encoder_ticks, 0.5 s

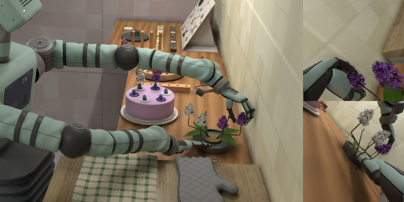R joints 89 15 -83 54 -130 23 -151, 651 139 -18, 25 25 -93, 65 67 36, 25, tips 47 87 62, 23 121 81, 3 129 86. L joints 93 41 -75 31 118 -38 -8, 803 241 116, 31 -10 -94, -89 30 -33, 36, tips 13 -14 104, 20 -63 105, 5 -63 105. Torso joints 204. Base. Camera 837 -1318 857, -20 89 -41, 97 23 4
3055,2216,1098,2660,564,2308,336,25,47,87,62,23,121,81,3,129,86,3107,2510,1189,2396,3390,1611,1958,36,13,-14,104,20,-63,105,5,-63,105,204,0,0,2048

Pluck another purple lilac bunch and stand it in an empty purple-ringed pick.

3058,2214,1091,2657,579,2312,326,21,47,87,62,23,120,82,3,124,90,3121,2516,1189,2400,3388,1595,1972,19,14,-25,102,20,-60,105,5,-61,105,204,0,0,2048
